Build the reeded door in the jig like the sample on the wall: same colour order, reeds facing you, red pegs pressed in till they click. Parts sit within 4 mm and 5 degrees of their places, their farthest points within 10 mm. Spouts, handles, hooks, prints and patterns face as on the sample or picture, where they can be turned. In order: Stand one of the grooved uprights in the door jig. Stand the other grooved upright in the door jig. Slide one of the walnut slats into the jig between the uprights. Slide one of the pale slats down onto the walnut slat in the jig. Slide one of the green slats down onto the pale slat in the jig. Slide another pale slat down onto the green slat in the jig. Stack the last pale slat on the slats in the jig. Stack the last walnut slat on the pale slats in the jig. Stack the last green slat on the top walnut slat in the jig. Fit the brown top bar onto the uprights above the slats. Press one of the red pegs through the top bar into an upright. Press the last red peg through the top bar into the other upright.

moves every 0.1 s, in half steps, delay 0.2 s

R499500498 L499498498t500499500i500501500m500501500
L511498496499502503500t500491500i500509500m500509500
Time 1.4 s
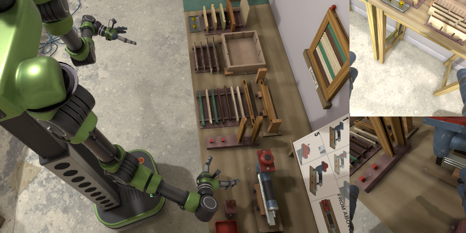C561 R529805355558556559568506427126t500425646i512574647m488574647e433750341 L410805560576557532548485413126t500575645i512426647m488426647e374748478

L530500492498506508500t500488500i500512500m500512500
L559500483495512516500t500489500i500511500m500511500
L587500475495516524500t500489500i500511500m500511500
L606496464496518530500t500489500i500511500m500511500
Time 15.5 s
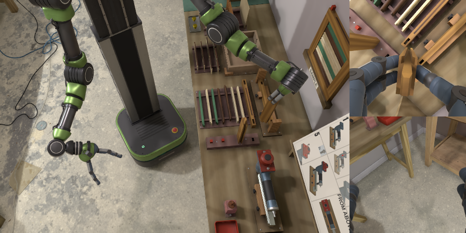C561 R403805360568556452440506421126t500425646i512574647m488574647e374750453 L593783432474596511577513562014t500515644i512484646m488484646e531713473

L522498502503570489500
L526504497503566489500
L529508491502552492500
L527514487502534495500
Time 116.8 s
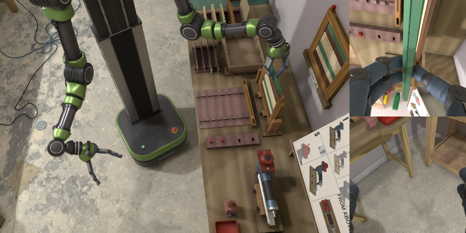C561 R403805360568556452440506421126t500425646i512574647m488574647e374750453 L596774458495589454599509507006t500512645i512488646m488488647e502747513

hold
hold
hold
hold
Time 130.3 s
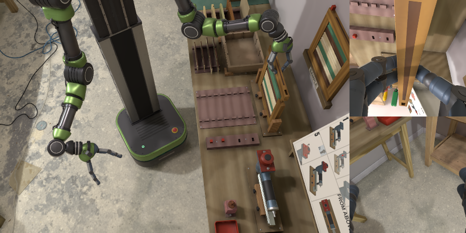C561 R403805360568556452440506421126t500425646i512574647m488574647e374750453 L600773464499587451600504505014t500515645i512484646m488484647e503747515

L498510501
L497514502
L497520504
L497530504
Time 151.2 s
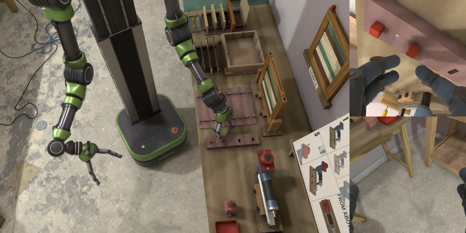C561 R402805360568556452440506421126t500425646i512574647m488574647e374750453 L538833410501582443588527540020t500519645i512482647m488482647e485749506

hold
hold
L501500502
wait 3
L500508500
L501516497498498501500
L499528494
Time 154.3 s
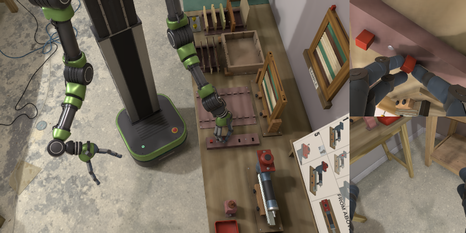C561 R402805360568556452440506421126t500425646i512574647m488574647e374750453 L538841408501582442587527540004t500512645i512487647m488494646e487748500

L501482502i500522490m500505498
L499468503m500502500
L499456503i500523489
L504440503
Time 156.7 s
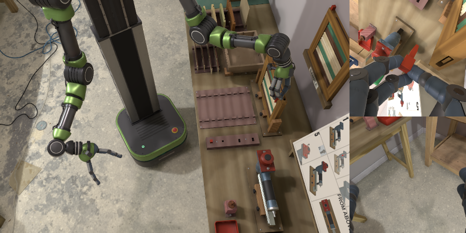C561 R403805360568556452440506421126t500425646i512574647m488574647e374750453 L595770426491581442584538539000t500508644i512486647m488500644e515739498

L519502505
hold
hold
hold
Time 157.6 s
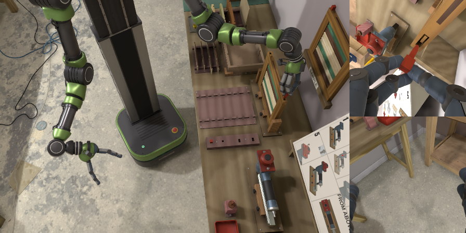C561 R403805360568556452440506421126t500425646i512574647m488574647e374750453 L603768428490581442583539539000t500508644i512486647m488500644e522735497

hold
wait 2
L499502503496502497500
L501506502495504496500t500486493i500526486
L501508502494504494500
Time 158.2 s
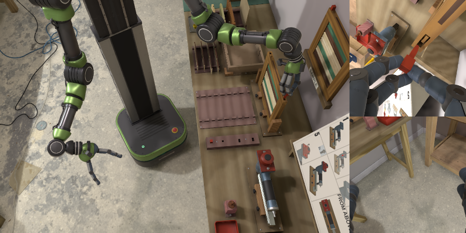C561 R403805360568556452440506421126t500425646i512574647m488574647e374750453 L603768428490581442583539539000t500508644i512486647m488500644e521735497

L501506502
L499508503
L499508503
L498514501
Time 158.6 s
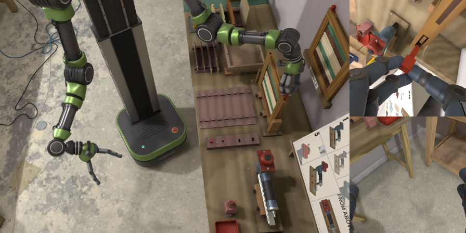C561 R403805360568556452440506421126t500425646i512574647m488574647e374750453 L603769428490579440585538537000t500509644i512487647m488500644e520736498

L498518501
L498522501
L499524503
L498526505
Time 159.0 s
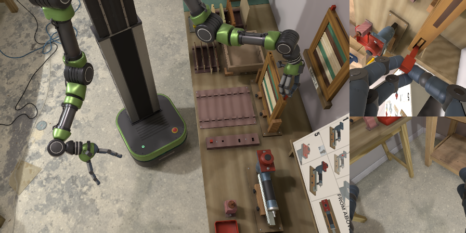C561 R403805360568556452440506421126t500425646i512574647m488574647e374750453 L603771428491579440585538536000t500509644i512487647m488500644e520736498

L497526506
L498524505t500484492i500527485m500503498
L497526504i500528485
L499524503
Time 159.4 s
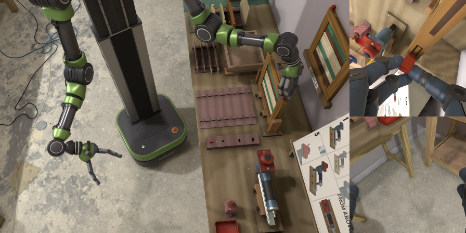C561 R402805360568556452440506421126t500425646i512574647m488574647e374750453 L604774428491579440585538536000t500508644i512487647m488500644e520736498

L497520504m500502499
L497516504501500502500
L497514504
L497508504
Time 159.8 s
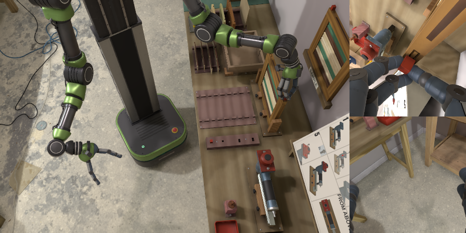C561 R402805360568556452440506421126t500425646i512574647m488574647e374750453 L604777428491579439585538536000t500508643i512486647m488500643e519736499

L497500504
hold
L497500504
hold
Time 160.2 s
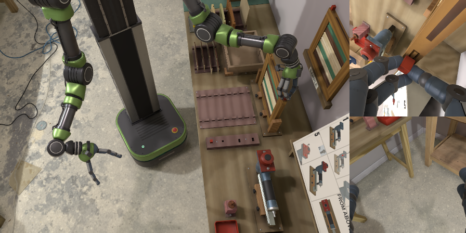C561 R402805360568556452440506421126t500425646i512574647m488574647e374750453 L603777428490579440585538536000t500508643i512486647m488500643e520736498

hold
Lt500488495i500522489m500502499
Lt500496499i500508497m500501500
Lt500501500i500499500m500499500
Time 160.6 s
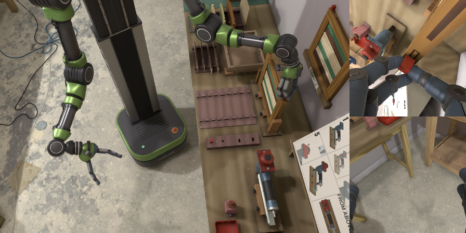C561 R403805360568556452440506421126t500425646i512574647m488574647e374750453 L603777429490579440585538536000t500508643i512486647m488500643e519736499

Lt500502500i500498500m500498500
Lt500503500i500498500m500496500
Lt500504499i500497499m500495500
Lt500507501i500495499m500484502
Lt500507501m500481503
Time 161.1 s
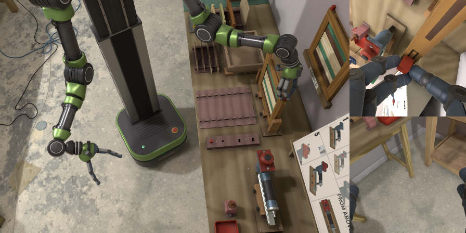C561 R403805360568556452440506421126t500425646i512574647m488574647e374750453 L603777429490579440585538536004t500511644i512482647m488498643e519737499

Lt500505502m500480503
Lt500503501i500501500m500491502
L498496501t500502501i500503501m500499501
L499486503i500503500m500504500
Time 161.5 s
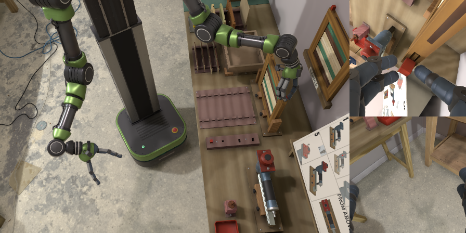C561 R403805360568556452440506421126t500425646i512574647m488574647e374750453 L603777429490579440585538537022t500518645i512478646m488479646e519737499

L500472504
L500450512
L495440516m500501500
L478448514
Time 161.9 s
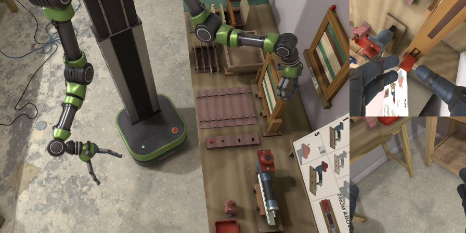C561 R403805360568556452440506421126t500425646i512574647m488574647e374750453 L603775429490579440585538537021t500519646i512481646m488481647e519737499

L455474509499500498500
L424508499501500497500
L401536491502500495500
L387556482
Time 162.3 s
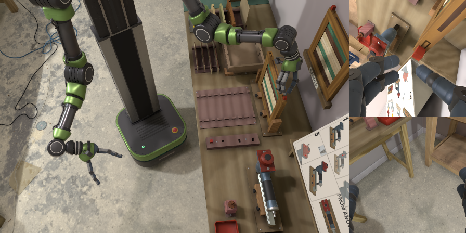C561 R403805360568556452440506421126t500425646i512574647m488574647e374750453 L600768431491579440585538537021t500519646i512481646m488482647e518738500

L382566481502498495500
L383574478
L385580479500498496500
L389584477501500497500
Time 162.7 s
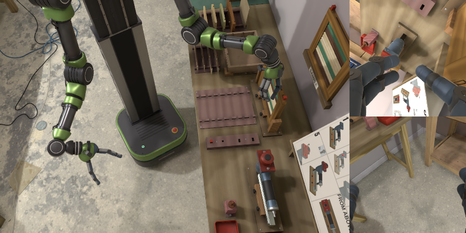C561 R403805360568556452439506421126t500425646i512574647m488574647e374750453 L582777428494580441586535538021t500519646i512481646m488482647e504744503

L393588477500500496500
L397590475
L397594475501502497500
L397592475501502497500
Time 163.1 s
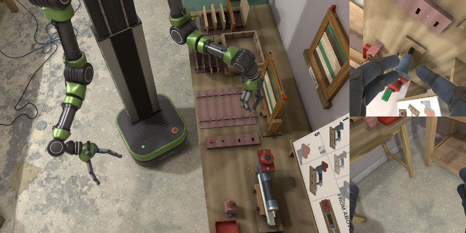C561 R403805360568556452440506421126t500425646i512574647m488574647e374750453 L564791423496581441586533538021t500519646i512481646m488482647e491749509

L395592476503500496500
L395590476500500496500
L392588475500500496500
L393588477501500497500
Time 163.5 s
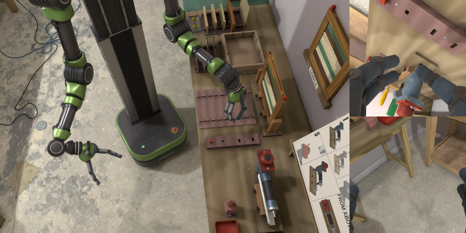C561 R402805360568556452440506421126t500425646i512574647m488574647e374750453 L547806418497581442587530539021t500519646i512481646m488482647e483751513

L397586475501500497500
L410586474501500497500
L427584472501500497500
L454570475
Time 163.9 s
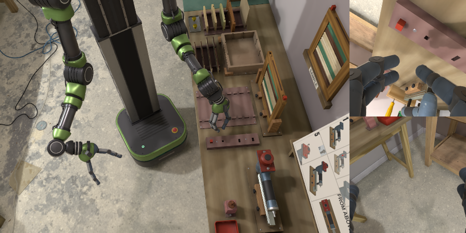C561 R402805360568556452439506421126t500425646i512574647m488574647e374750453 L530821414499582442588528539021t500519646i512481646m488482647e479751515

L476552481
L491528489
L498512497
hold
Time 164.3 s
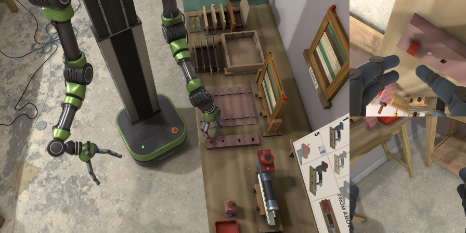C561 R402805360568556453439506421126t500425646i512574647m488574647e374750453 L522832409500582443588527539021t500519646i512481646m488482647e480751511

hold
hold
hold
hold
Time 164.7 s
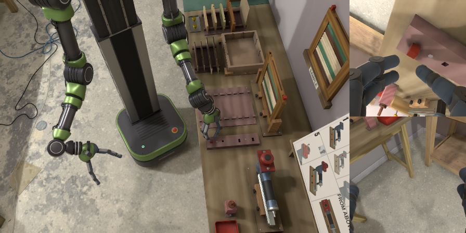C561 R402805360568556452440506421126t500425646i512574647m488574647e374750453 L522833409500582443588527539021t500519646i512481646m488482647e480750510

hold
L502500503
hold
hold
L501498502
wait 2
L500506500i500501500
L501516497
L501528493
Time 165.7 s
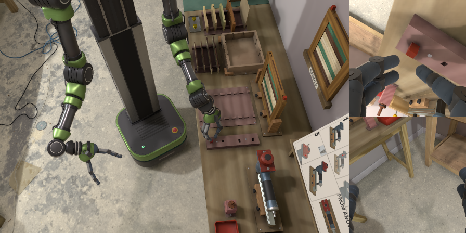C561 R402805360568556452440506421126t500425646i512574647m488574647e374750453 L523833409500582443588527539021t500519646i512481646m488482647e480750510

L500534491499498498500
L501532493
L500526496
hold
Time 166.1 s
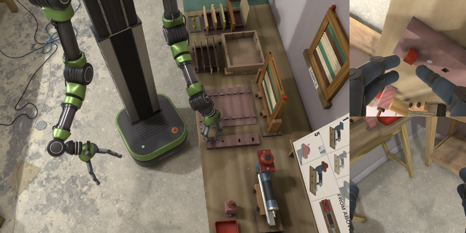C561 R402805360568556452440506421126t500425646i512574647m488574647e374750453 L523838407500582443588527539020t500519646i512482646m488482647e481750507

hold
L499500503
hold
hold
hold
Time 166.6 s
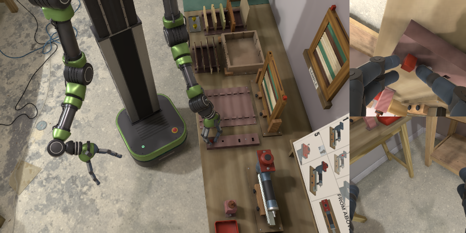C561 R402805360568556452440506421126t500425646i512574647m488574647e374750453 L523840407501582442588527540020t500519646i512482646m488482647e482749504

Lt500496500i500504500m500504500
Lt500495500m500505500
Lt500495500i500504500m500505500
Lt500495500i500504500m500505500
Lt500495500i500504500m500505500
Lt500495500i500505500m500505500
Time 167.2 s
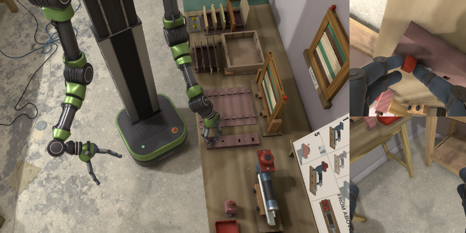C561 R402805360568556453440506421126t500425646i512574647m488574647e374750453 L523841407501582443588527540011t500514646i512486646m488486647e482749504

Lt500500499i500499500m500505500
Lm500505500
Lt500497499i500503499m500501500
Lt500489496i500510497m500506497
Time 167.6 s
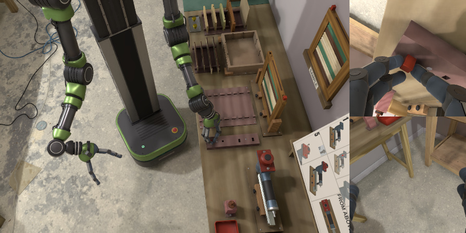C561 R402805360568556452440506421126t500425646i512574647m488574647e374750453 L523840407501582443588527540007t500512646i512486647m488492647e482749504

Lt500481492i500517494m500511494
Lt500477488i500521491m500515492
L501496502i500522490m500511494
L499486503t500480489
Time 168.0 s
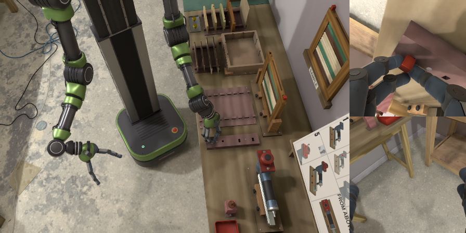C561 R402805360568556453440506421126t500425646i512574647m488574647e374750453 L523840407501582443588527540000t500509645i512486647m488499644e482749504

L499474503
L499458503t500481490
L502446503
L510430513
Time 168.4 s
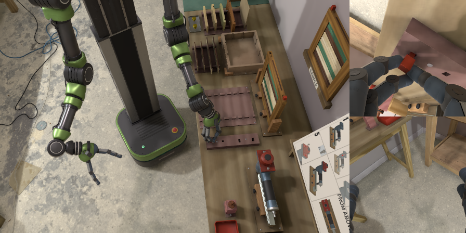C561 R402805360568556452440506421126t500425646i512574647m488574647e374750453 L523838407501582443588527540000t500508644i512486647m488501642e481749505

L522420527499500503500
L542418550
L560424572500500504500
L575432589
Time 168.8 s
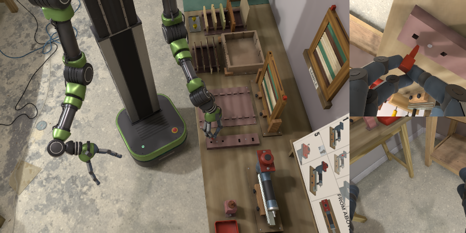C561 R402805360568556453440506421126t500425646i512574647m488574647e374750453 L524827409501582443588527540000t500508644i512486647m488501642e480750511

L581436597500500504500
L583438600
L585438599497500504500
L584438598499500503500
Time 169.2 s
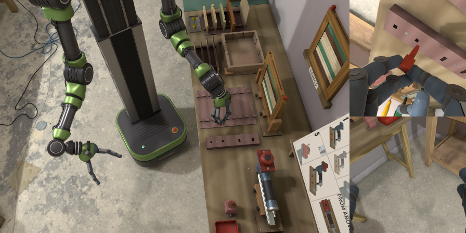C561 R402805360568556453440506421126t500425646i512574647m488574647e374750453 L536816423499582443587529540000t500508644i512486647m488501642e477751520

L584436598500500504500
L583434596
L584434598500500504500t500482490i500523489
L583434596
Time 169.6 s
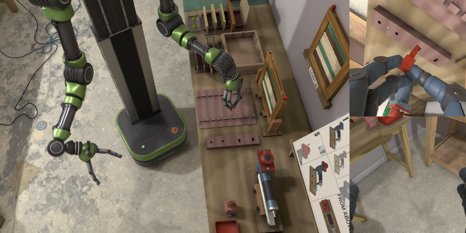C561 R402805360568556452440506421126t500425646i512574647m488574647e374750453 L550805439496582442586532539000t500508644i512486647m488501642e474752525

L583432596499500503500
L582430594499500503500
L581430597500500504500
L579430598
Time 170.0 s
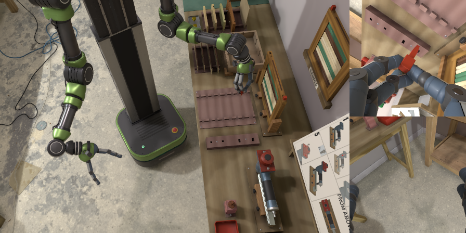C561 R402805360568556453440506421126t500425646i512574647m488574647e374750453 L563794455495581442586534539000t500508644i512486647m488501642e476752523

L579430598500500504500
L577428597500500504500
L577426597
L574426596502502503500
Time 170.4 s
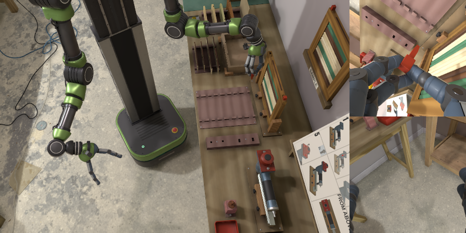C561 R403805360568556452440506421126t500425646i512574647m488574647e374750453 L576783471493581442585536539000t500508644i512486647m488501642e483751521

L576428595502502503500
L576436591500500504500
L572450581500500504500
L560474558
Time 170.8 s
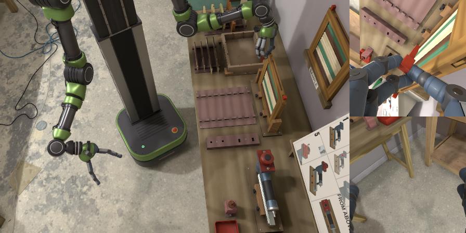C561 R403805360568556452440506421126t500425646i512574647m488574647e374750453 L588771487490581442584538538000t500508644i512486647m488501642e496749521

L544494535t500483491i500524488
L525504516
L510502506
hold
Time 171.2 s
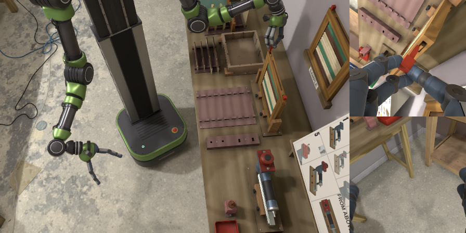C561 R403805360568556452440506421126t500425646i512574647m488574647e374750453 L598767496489581442584539538000t500508644i512486647m488502642e508746523

hold
hold
hold
hold
hold
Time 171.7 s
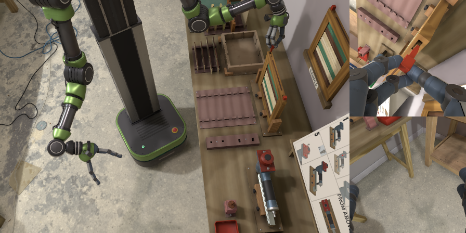C561 R403805360568556452440506421126t500425646i512574647m488574647e374750453 L599767496489581442584539539000t500508644i512486647m488502642e509745523

hold
L496498500
hold
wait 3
L500504504497500504500
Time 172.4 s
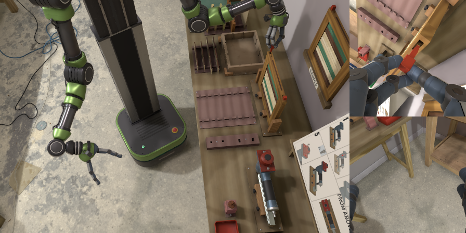C561 R403805360568556452440506421126t500425646i512574647m488574647e374750453 L599767496489581442584539539000t500508644i512486647m488502642e509745523

L501508506496500505500
L501510506
L500510504499500503500
L499510503
L498510501
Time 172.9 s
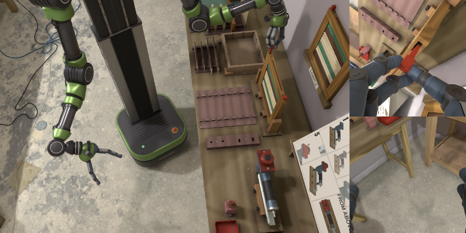C561 R403805360568556452440506421126t500425646i512574647m488574647e374750453 L599769497488580441583541538000t500508644i512486647m488502642e510745524

L498514501t500483492i500525488
L498518501
L498522501
L497524502
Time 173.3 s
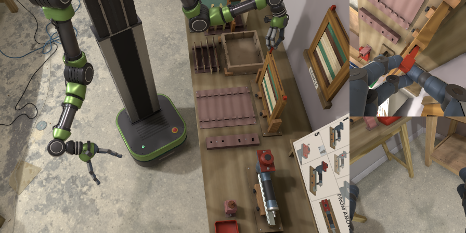C561 R403805360568556452440506421126t500425646i512574647m488574647e374750453 L599770497487580441583542538000t500508644i512486647m488502642e510745524

L497526502
L499526503
L499526503
L499528503
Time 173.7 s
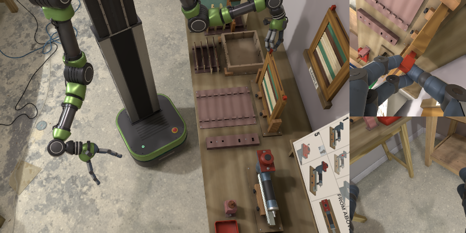C561 R403805360568556452440506421126t500425646i512574647m488574647e374750453 L599774497487580441583542538000t500508644i512486647m488502642e509745524

L498524501
L498520501
L497520502t500485492i500527486
L497518502
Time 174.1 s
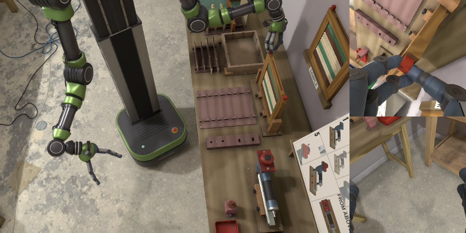C561 R402805360568556452440506421126t500425646i512574647m488574647e374750453 L599777497487579441583541538000t500507644i512485647m488502642e508745524

L498510501t500482489i500522491
L498504501
L498502501
hold
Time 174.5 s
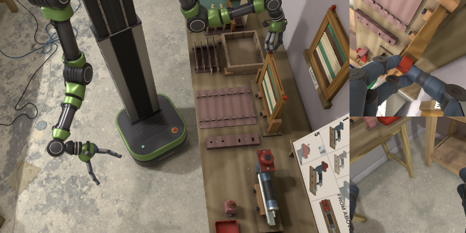C561 R402805360568556452440506421126t500425646i512574647m488574647e374750453 L599777497488579441583541538000t500506643i512484647m488501642e508745524

hold
hold
hold
hold
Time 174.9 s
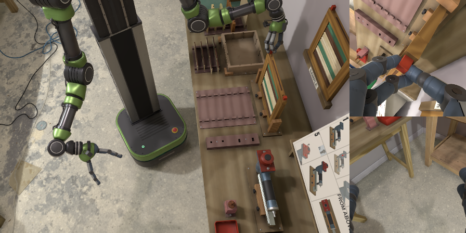C561 R403805360568556452440506421126t500425646i512574647m488574647e374750453 L600777497487580441583542538000t500506643i512484647m488501642e508746524

Lt500491496i500512496m500503499
Lt500499500i500501500m500501500
Lt500501500i500499500m500498500
Lt500503500i500498500m500497500
Lt500504499i500497499m500496500
Lt500509500i500494499m500486502
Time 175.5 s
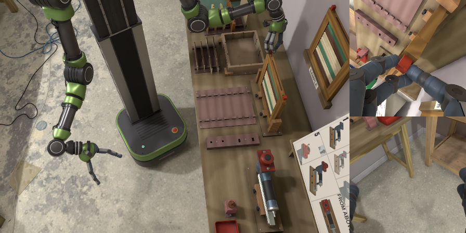C561 R403805360568556452440506421126t500425646i512574647m488574647e374750453 L599777497487580441583542538000t500507644i512481648m488500642e508746524

Lt500518501i500486498m500472504
Lt500525502i500478498m500461504
Lt500522502m500467502
Li500492500m500484501
